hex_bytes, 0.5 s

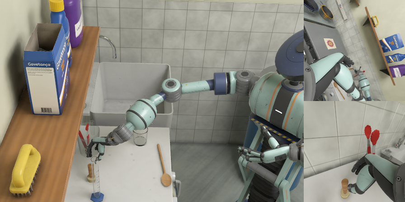R -231 1385 1383, -34 89 -32, -69 0 72, 38, tips 15 20 124, 23 73 125, 6 73 125, -10 40 66. L 394 993 1105, -58 0 81, 74 -42 53, 96, tips 15 12 123, 21 -106 124, 4 -106 125, -13 -107 122. Camera 1508, 2 60 80, 100 -3 0

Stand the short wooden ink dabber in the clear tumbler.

8607AE84880E7FE7E79A5800800800800800800800800800800800800800800800800800800000800800800800800800800800800800800800
